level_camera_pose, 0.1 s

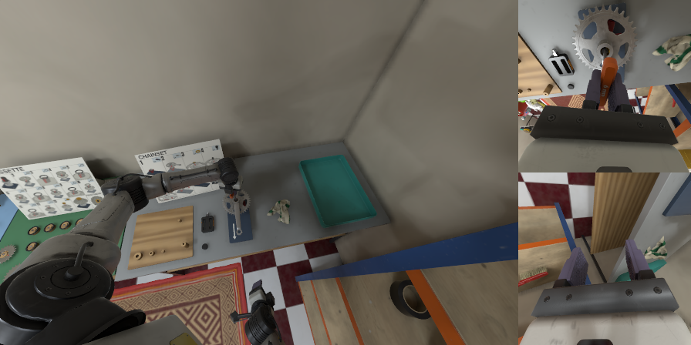R 12 860 -23, 4 88 47, -50 -39 77, 60. L -121 736 375, 0 100 0, 99 0 -15, 15. Base. Head 35 57. Camera 949, 0 84 54, 100 0 0
R503715244504588547450461577060 L470684344500600500599500485015 B500500500 E500500

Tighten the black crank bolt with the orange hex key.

L470682344501600500600499505000 E501500
